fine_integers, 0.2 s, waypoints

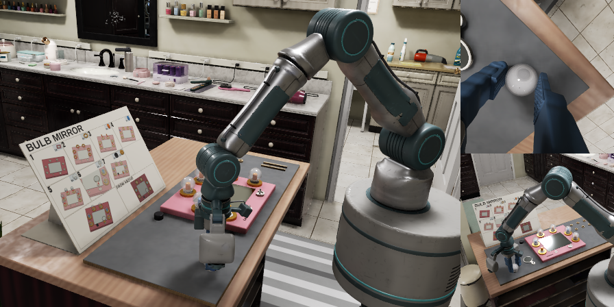R 217 544 41, 0 0 -100, -76 65 0, 44. Base. Camera -321 1061 609, 65 -67 -37, -70 -71 6
21674,54416,4069,13071,-28556,-44,4369,0,0,0

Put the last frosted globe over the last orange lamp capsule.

21842,54223,4360,13068,-28625,51,3585,36,-81,0
